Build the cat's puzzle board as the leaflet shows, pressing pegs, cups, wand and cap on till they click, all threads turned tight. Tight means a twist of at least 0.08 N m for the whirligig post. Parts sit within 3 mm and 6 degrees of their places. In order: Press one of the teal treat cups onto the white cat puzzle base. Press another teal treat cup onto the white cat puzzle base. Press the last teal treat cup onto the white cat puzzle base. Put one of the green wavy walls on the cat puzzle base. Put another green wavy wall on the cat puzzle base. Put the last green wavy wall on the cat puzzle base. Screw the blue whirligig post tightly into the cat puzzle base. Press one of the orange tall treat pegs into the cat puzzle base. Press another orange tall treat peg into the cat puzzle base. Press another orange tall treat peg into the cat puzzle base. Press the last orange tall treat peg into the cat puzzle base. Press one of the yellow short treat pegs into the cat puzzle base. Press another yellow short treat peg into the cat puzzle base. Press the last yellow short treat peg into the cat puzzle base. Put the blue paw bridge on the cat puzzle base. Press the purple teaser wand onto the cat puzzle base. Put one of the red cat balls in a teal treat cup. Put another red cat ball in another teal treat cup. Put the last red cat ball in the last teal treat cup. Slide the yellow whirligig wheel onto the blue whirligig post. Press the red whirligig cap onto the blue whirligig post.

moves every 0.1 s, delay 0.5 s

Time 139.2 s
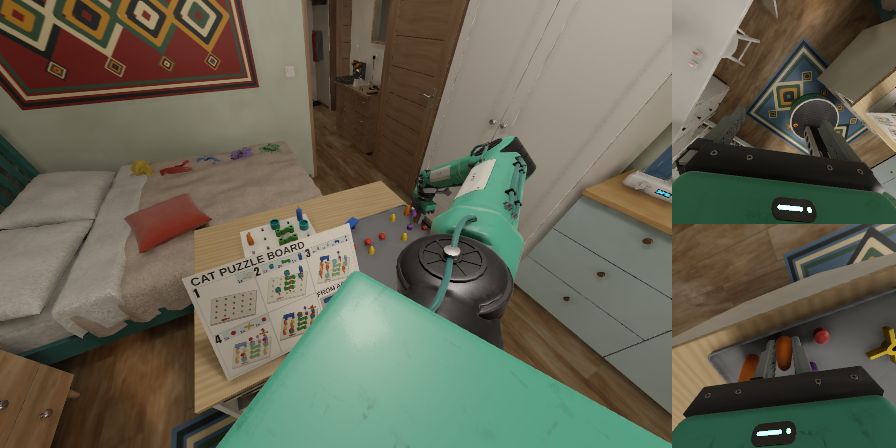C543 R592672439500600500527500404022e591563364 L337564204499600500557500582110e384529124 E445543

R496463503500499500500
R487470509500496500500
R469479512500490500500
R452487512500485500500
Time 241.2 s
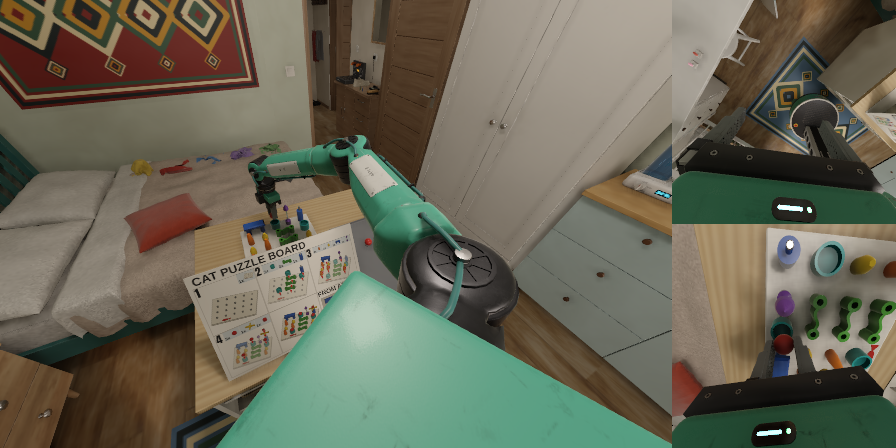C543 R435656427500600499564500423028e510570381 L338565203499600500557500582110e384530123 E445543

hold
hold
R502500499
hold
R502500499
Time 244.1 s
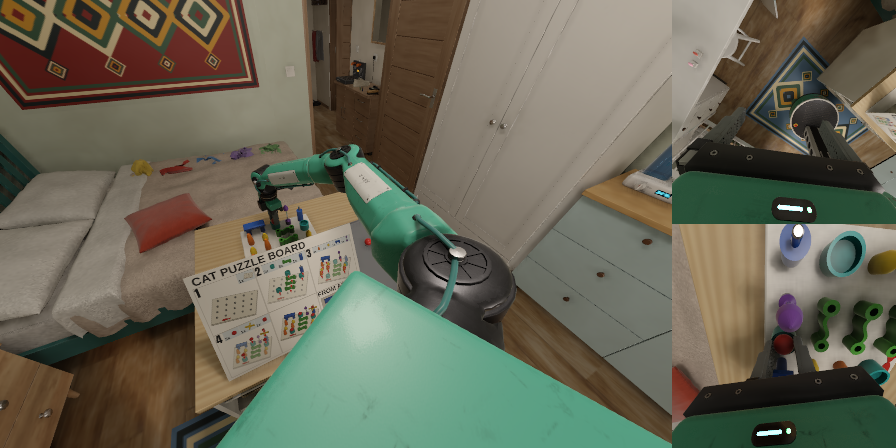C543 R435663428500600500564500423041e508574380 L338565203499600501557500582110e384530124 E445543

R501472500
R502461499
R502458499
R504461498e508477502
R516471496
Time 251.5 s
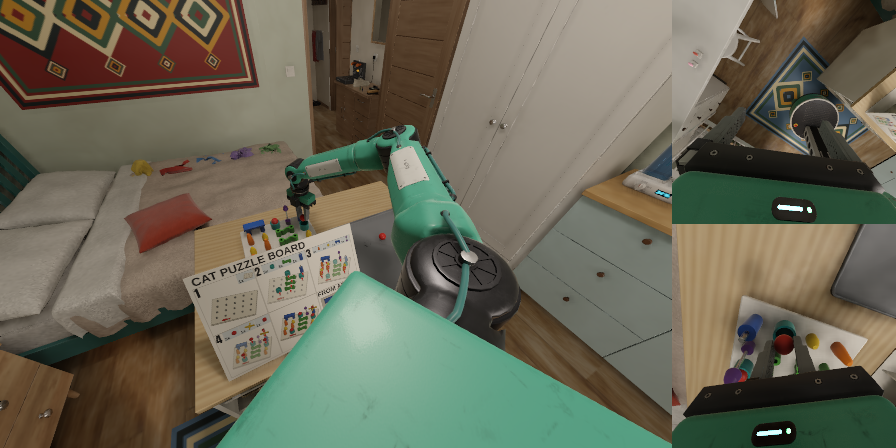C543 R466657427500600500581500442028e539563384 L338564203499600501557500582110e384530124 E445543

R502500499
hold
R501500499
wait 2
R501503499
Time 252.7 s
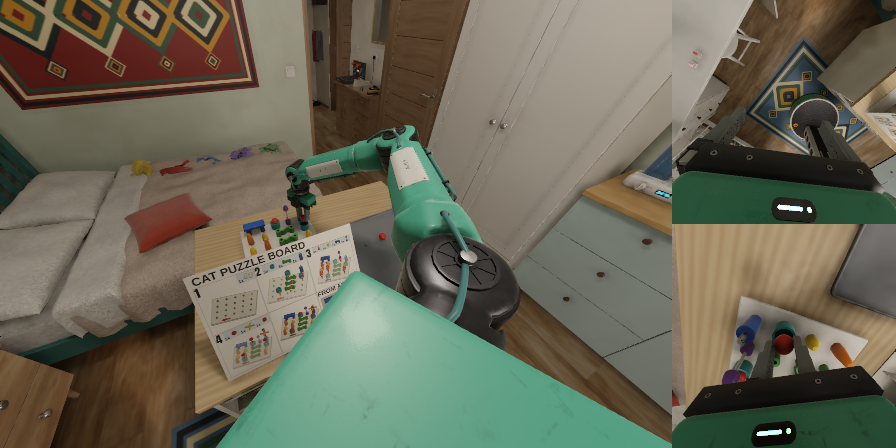C543 R467658427500600500581500442028e540564384 L338565203499600500557500582110e384530124 E445543

hold
hold
hold
R501505500
R501509500
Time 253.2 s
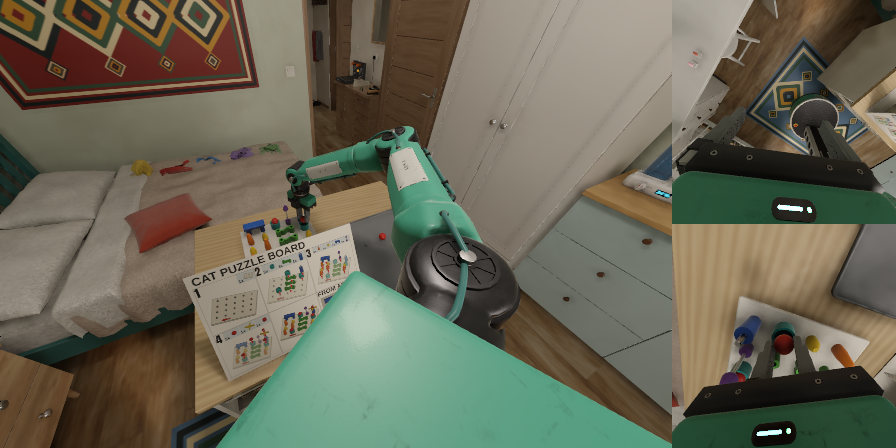C543 R467659427500600500581500442028e539564384 L338565203499600500557500582110e384530124 E445543

R500510499
R500508499
R501505499
R501503499500500500513
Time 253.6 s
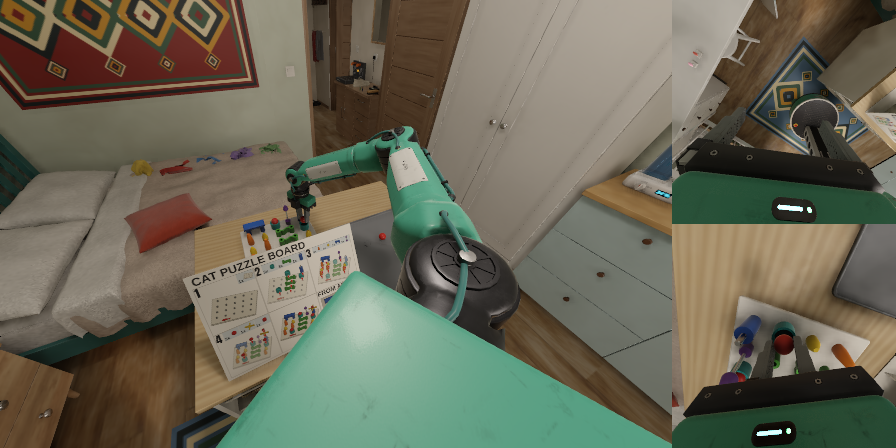C543 R467660427500600500581500442028e539565384 L338565203499600500557500582110e384530124 E445543

hold
hold
hold
hold
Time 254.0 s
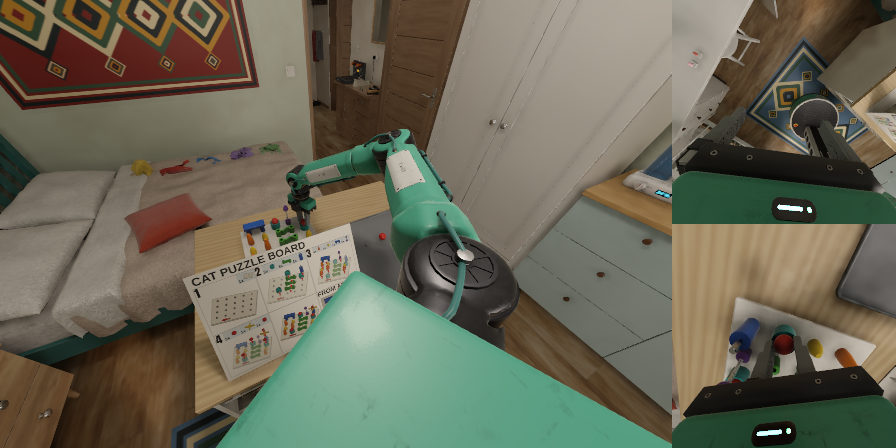C543 R467663427500600500581500442028e538566384 L338565203499600500557500582110e384530124 E445543

hold
R500499499
R500493499
R503487499
R514481497
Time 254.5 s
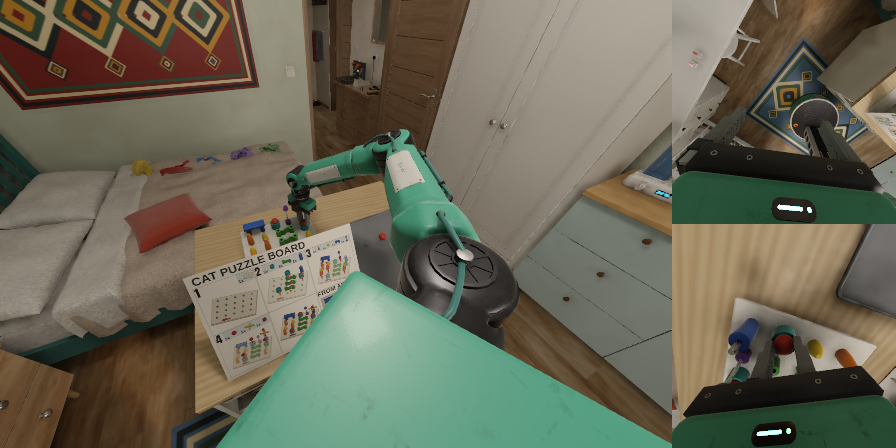C543 R467663427500600500581500442041e538566384 L338565203499600501557500582110e384530124 E445543

R527477496500501500500
R542480493500502500500
R554486491500504500503
R559492490499504500500
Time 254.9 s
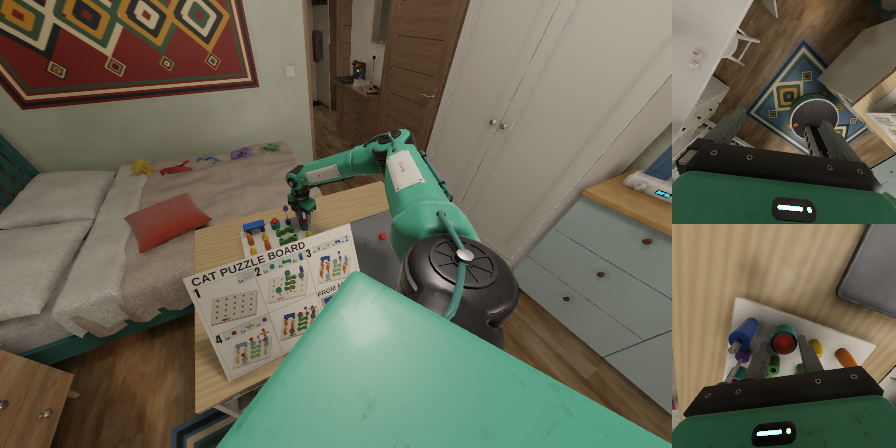C543 R467661427500600500581500442041e539565384 L338565203499600500557500582110e384530124 E445543

R559495490499504500500
R559497490500504500500
R559499490500504500500
R559501489500504499500
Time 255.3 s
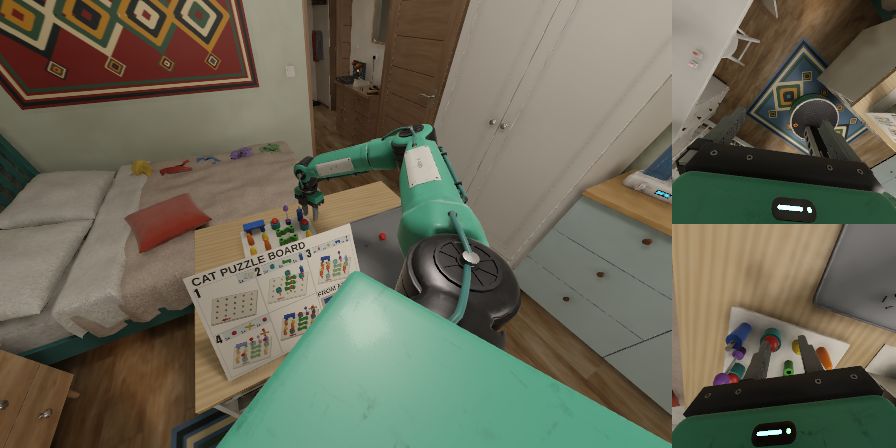C543 R481653424500600500580500440041e559562380 L338565203499600500557500582110e384530124 E445543

R559502489500504499500
R559504490499504500500e539505469
R557507490499504500500e536506469
R552512491e529506472
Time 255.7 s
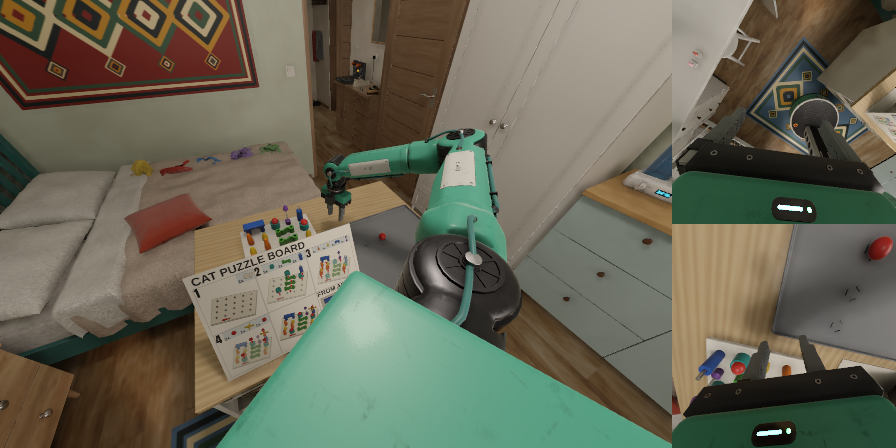C543 R506650420499600500576501435044e582562370 L337564203499600500557500582110e384530124 E445543

R544516492500501499500
R528520495500501500500
R513521497
R504516499
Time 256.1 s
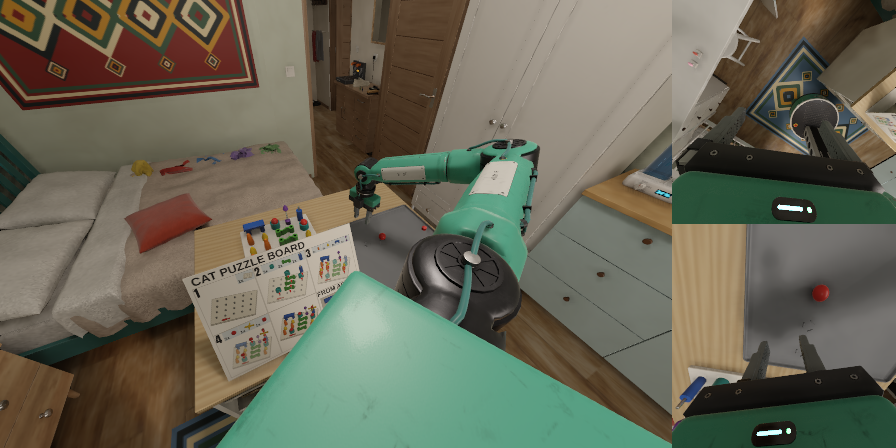C543 R532651416500600500572500430044e600564357 L337564203499600500557500582110e384530124 E445543

R500509500
R500503499
hold
hold
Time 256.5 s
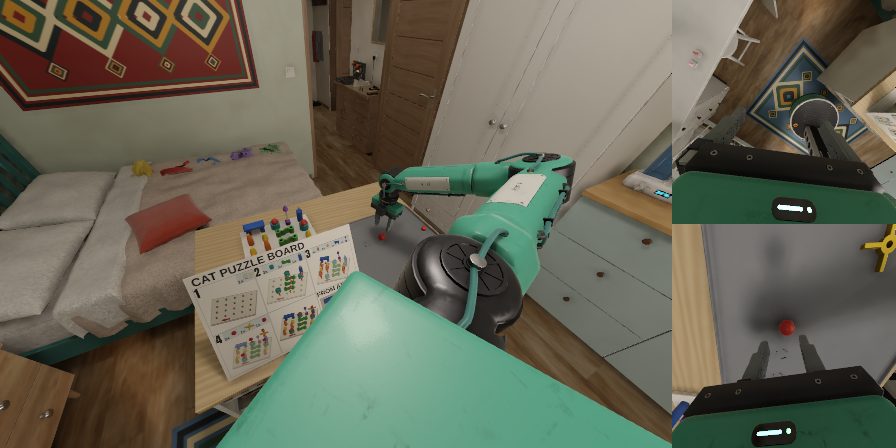C543 R548659413500600500570500429044e604565352 L337565204499600501557500582110e383530124 E445543

hold
hold
hold
R500501499
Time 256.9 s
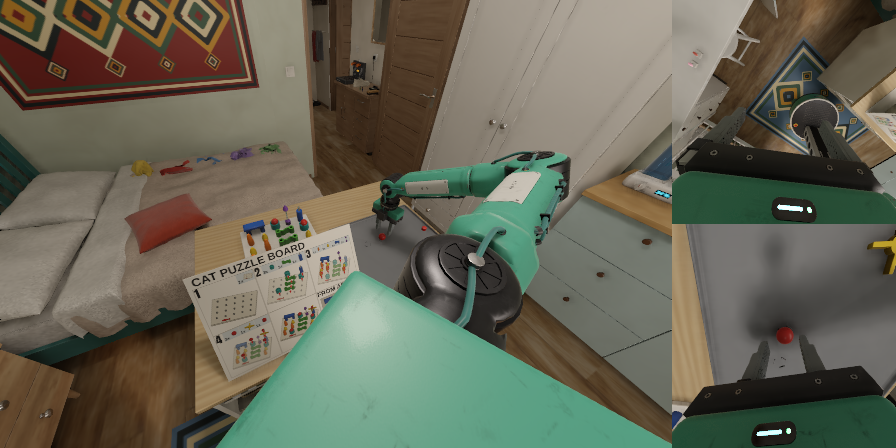C543 R548663413500600499570500429044e604565352 L337565204499600500557500582110e383530124 E445543

R499501499
hold
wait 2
R501506499
R501512498
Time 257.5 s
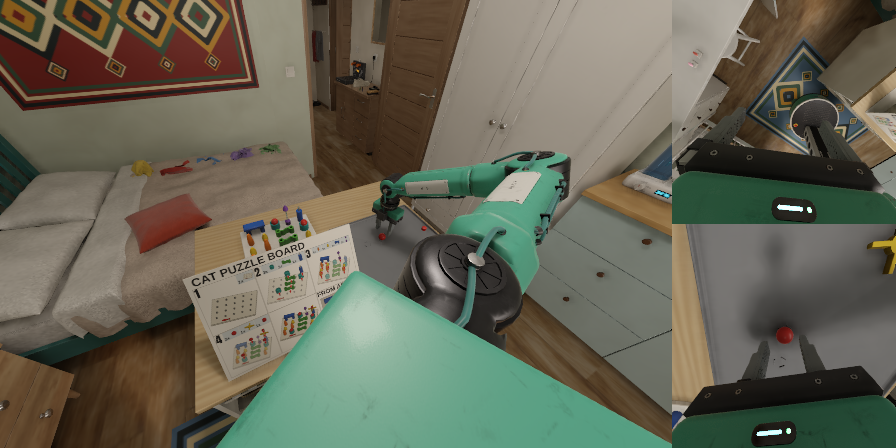C543 R548663413500600500570500429044e604565353 L337565204499600500557500582110e383530124 E445543

R500516498
R500518498
R500513499
R501506499
R501502499
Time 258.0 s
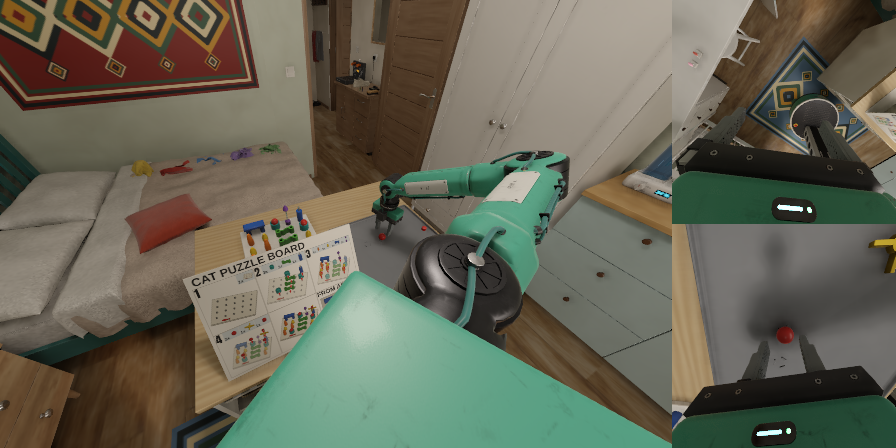C543 R548664413500600500570500429044e603564354 L337565204499600500557500582110e383530124 E445543

hold
hold
R500501499501500500460
R500501499501500500460
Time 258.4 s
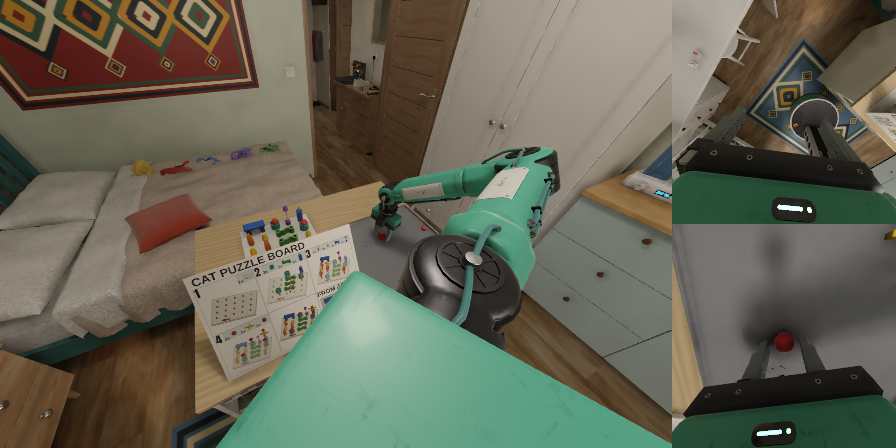C543 R548670412500600500570500429044e600564356 L337565204499600500557500582110e383530124 E445543

R501500499500500500466
R501500499
hold
hold
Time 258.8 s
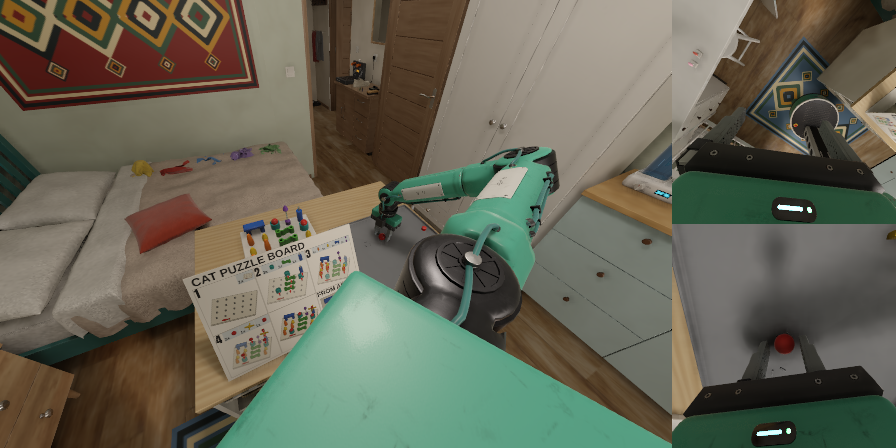C543 R548671413500600500570500429043e600564356 L337565204499600500557500582110e383530124 E445543

hold
hold
R499494499
R495486498
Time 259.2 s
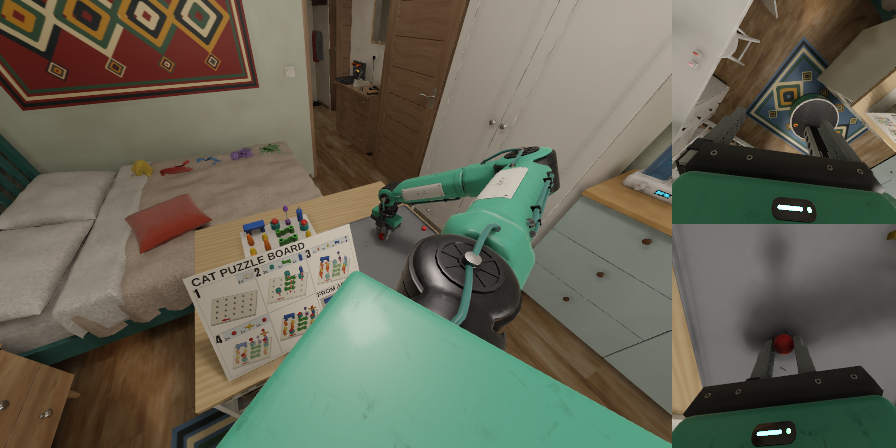C543 R548671412500600500570500429028e600564356 L337565204499600500557500582110e383530124 E445543

R484478494
R472474491500501500500
R459475488
R449479485500501499500
R445483484
R444487484499501500500
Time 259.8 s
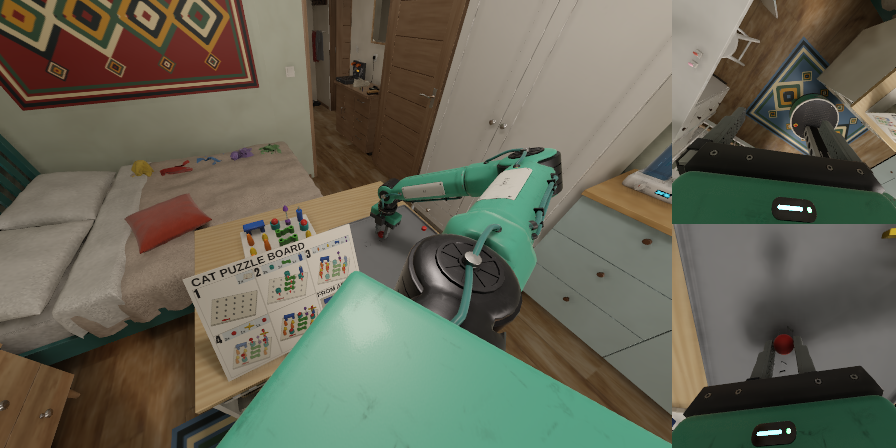C543 R544665411500600500570500429028e602564355 L337565204499600500557500582110e383530124 E445543

R444489483499502501500
R444491483
R443492483500501501500
R443494484500502500500
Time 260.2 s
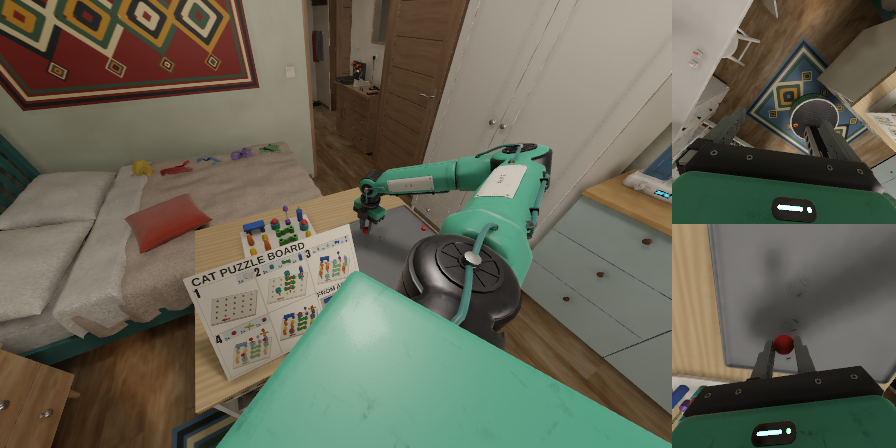C543 R523655406501600501569500428028e595563361 L337565204499600500557500582110e383530124 E445543

R442495484e452496524
R442496483500501500500e448495522
R443497483500501501500e448496518
R444499483500501501500e446497514
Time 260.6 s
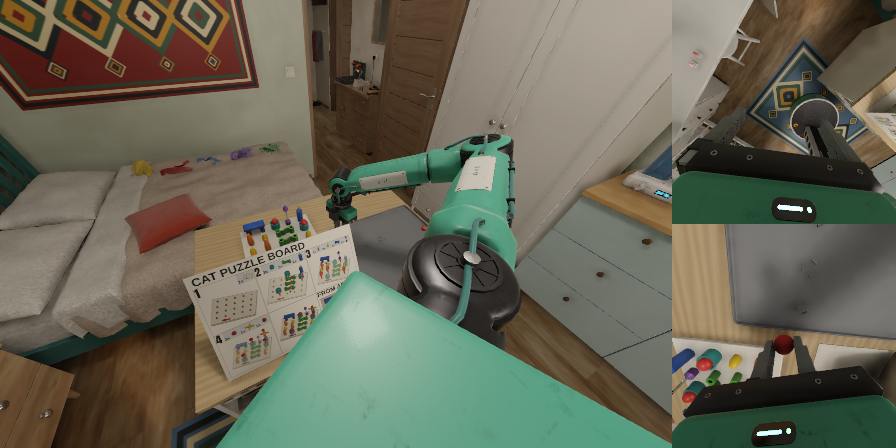C543 R498651399500600500567500426028e580562371 L337565203499600500557500582110e384530124 E445543

R443501484500501501500e443499512
R444503484500501500500e442501508
R448508485500501500500e445502504
R456512487
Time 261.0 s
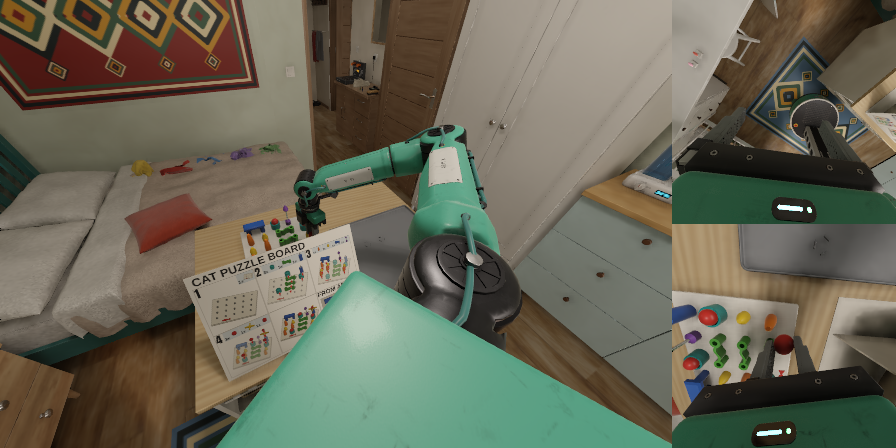C543 R473649392501600500566499425028e558561380 L337565203499600500557500582110e384530124 E445543

R474516491
R489519496
R498515499
R501509500
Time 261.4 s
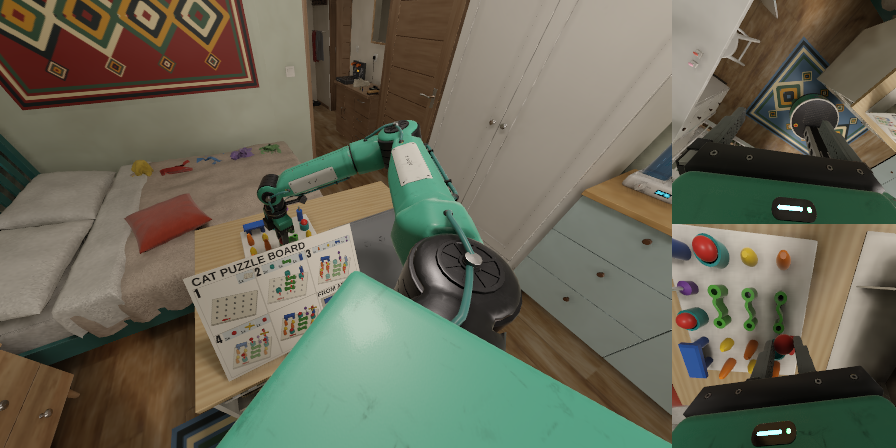C543 R448650386501600500564499423028e533560384 L338565203499600500557500582110e384530124 E445543

hold
hold
hold
hold
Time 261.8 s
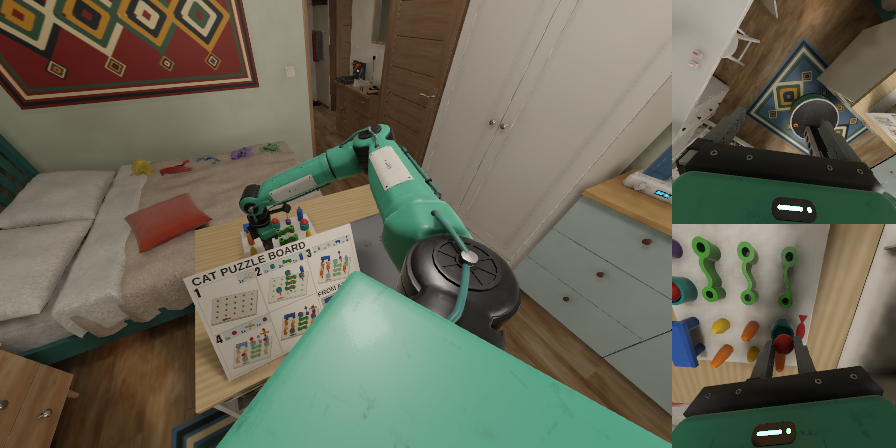C543 R440657384501600500564499423028e524564384 L338564203499600500557500582110e384530124 E445543

hold
hold
hold
R502501499
hold
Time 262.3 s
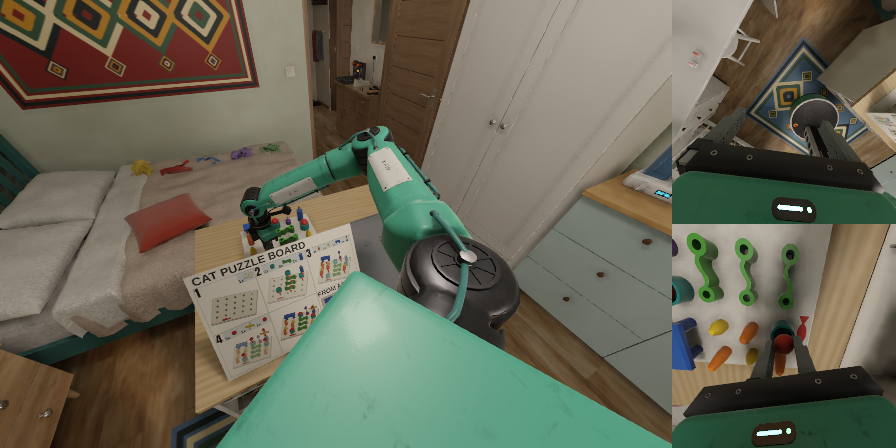C543 R440658384501600500564500423028e524564384 L338565203499600501557500582110e384530124 E445543

hold
R501500500
hold
R501501500
R500503501
R499503501
R499503501
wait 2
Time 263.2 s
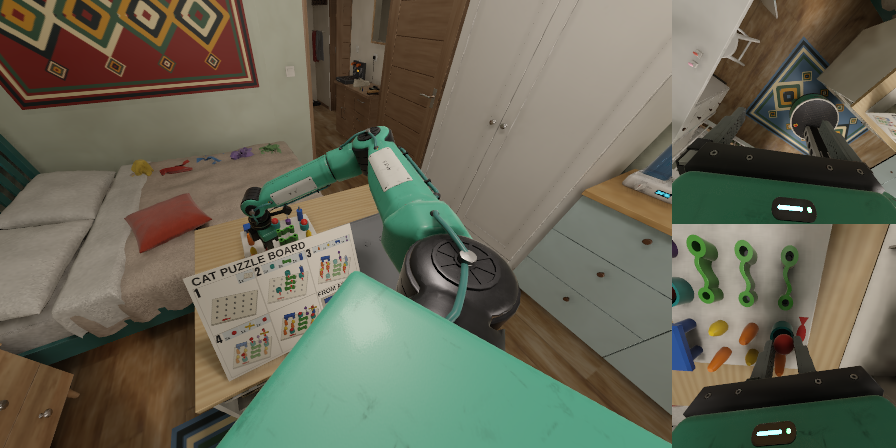C543 R440658384501600500564500423028e525564384 L338565203499600500557500582110e384530124 E445543

R502501499
hold
R501501500
hold
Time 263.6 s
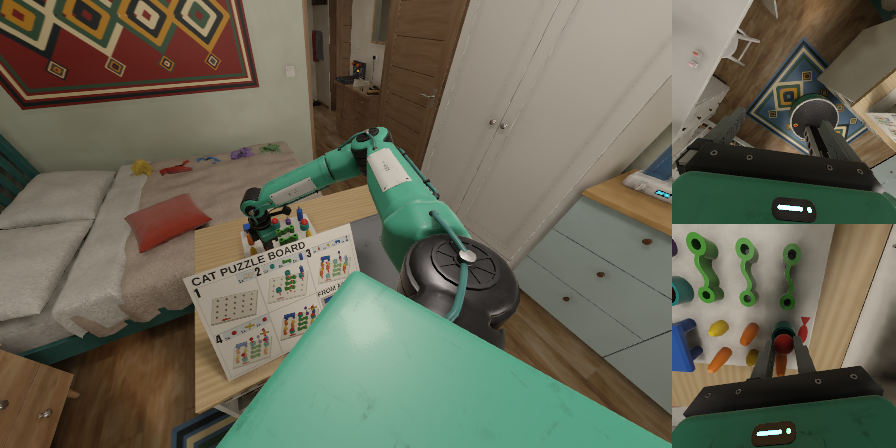C543 R440659384501600500564500424028e524565384 L338565203499600500557500582110e384530124 E445543

hold
hold
R500505499
R500509500
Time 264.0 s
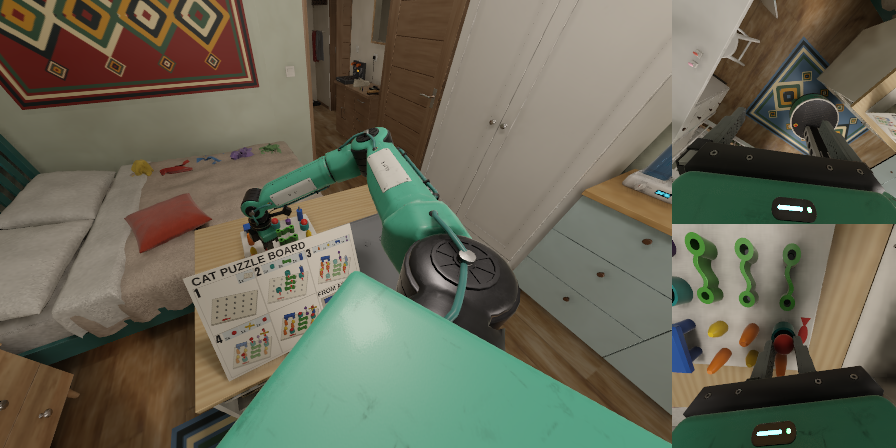C543 R440659384501600500564500423028e524565384 L338565203499600500557500582110e384530124 E445543

R501509500
R501507499
R501505499
R501503500500500501513
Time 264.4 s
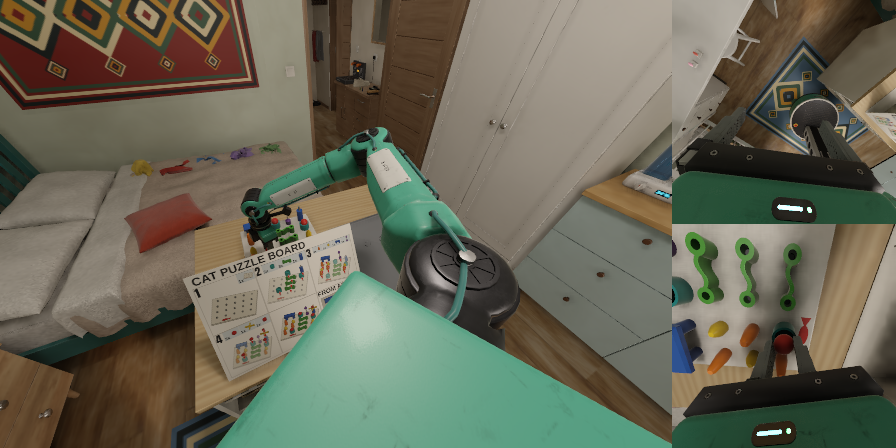C543 R440660384501600500564500423028e523565384 L338564203499600501557500582110e384530124 E445543

hold
R501500499500500500500
hold
R500499500
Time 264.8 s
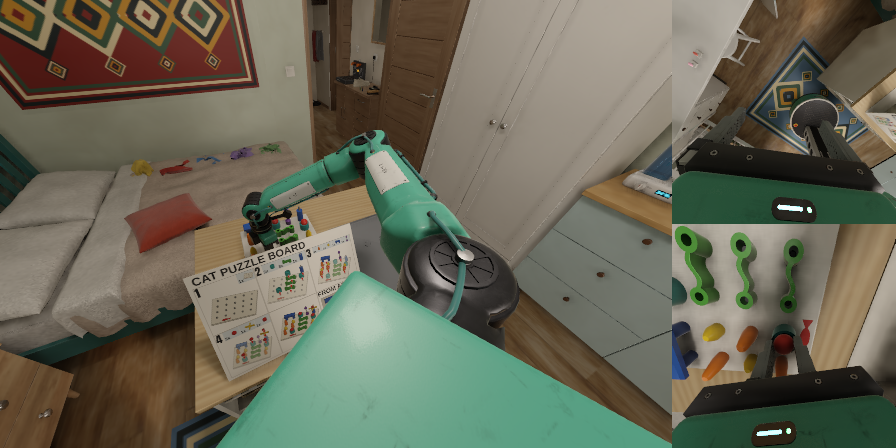C543 R440663384501600500564500423028e523567384 L338565203499600500557500582110e384530124 E445543

R500494500
R501488500
R505482502
R511479506
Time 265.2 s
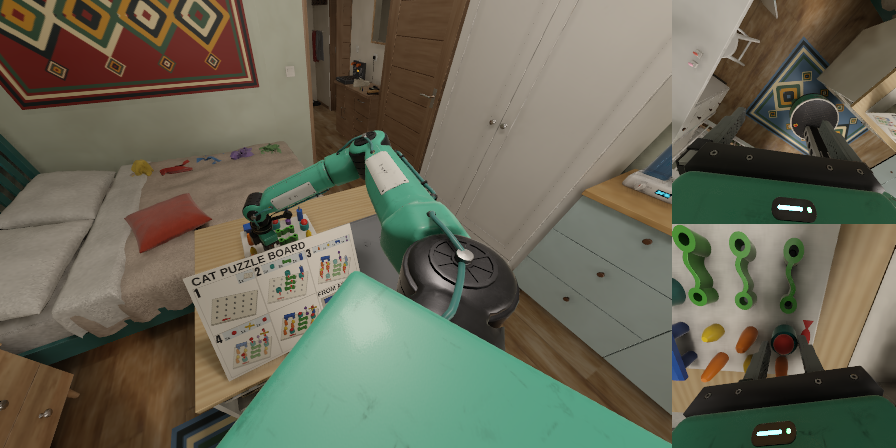C543 R440663384500600500564500423041e523567384 L338565203499600501557500582110e384530124 E445543

R524482515500498500500e524489501 Le499498502
R538488522500495500500e535490501
R548492526500493500500 Le500496502
R553495526500492500500
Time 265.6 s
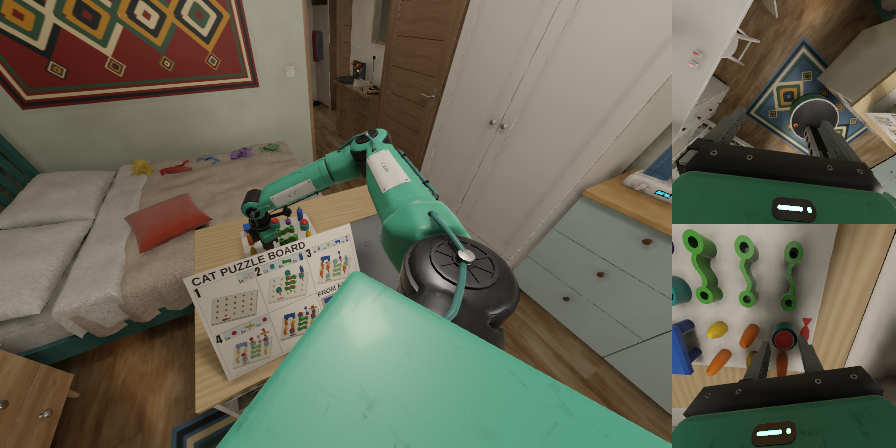C543 R440658385500600500564500424041e525565384 L338565203499600500557500582110e384530124 E445543

R555496525500492500500
R556498522500491500500
R556499520501491500500
R557500517501491500500
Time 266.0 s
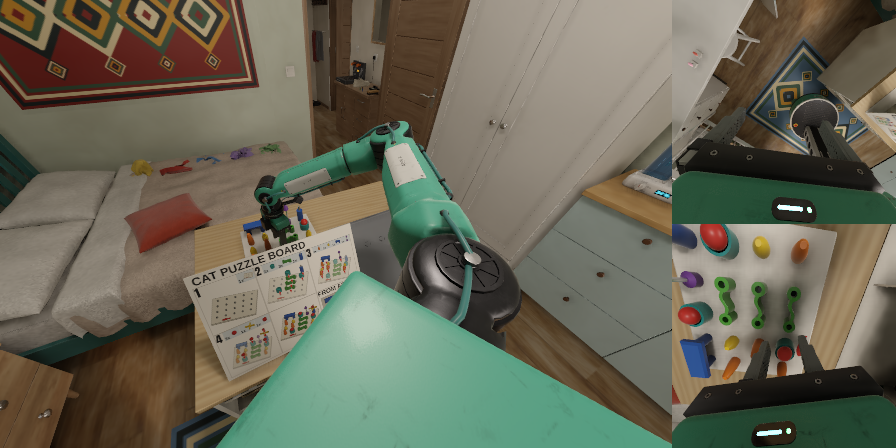C543 R455651393500600500569500428041e540560384 L338564203499600501557500582110e384529124 E445543

R558501515500491499500
R559501513500491499500
R560502511500491500500
R560502509500491500500
